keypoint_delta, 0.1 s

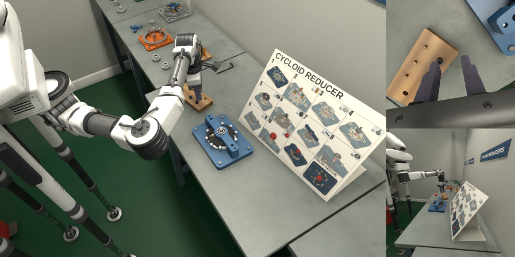R -43 747 780, 10 99 0, 0 0 -100, 31. Base. Camera 846, -7 77 63, 100 9 0

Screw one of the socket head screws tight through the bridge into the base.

R497525525481502500483502500 B500500500
